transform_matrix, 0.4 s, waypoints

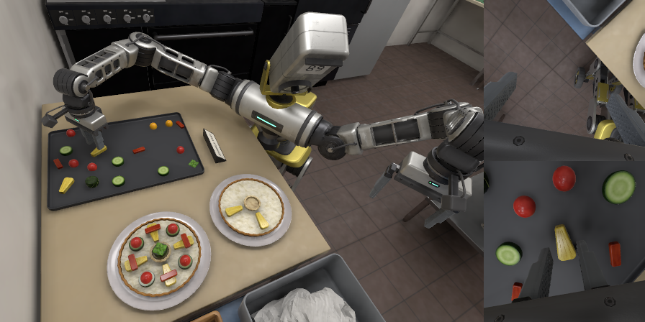R 482 -389 46, 0 0 -100, 10 -100 0, 30. L 292 413 235, 0 0 -100, 0 -100 0, 110. Base. Camera 772 235 675, -61 -27 -74, -54 83 14
right matrix: 0.995 0.095 -0.003 0.482 0.095 -0.995 0.003 -0.389 -0.003 -0.003 -1.000 0.046; gripper: 0.030
left matrix: 1.000 0.001 0.002 0.292 0.001 -1.000 0.001 0.413 0.002 -0.001 -1.000 0.235; gripper: 0.110
base: 0.000 0.000 0.000

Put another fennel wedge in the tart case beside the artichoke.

right matrix: 0.996 0.094 -0.002 0.482 0.094 -0.996 0.002 -0.388 -0.002 -0.002 -1.000 0.026
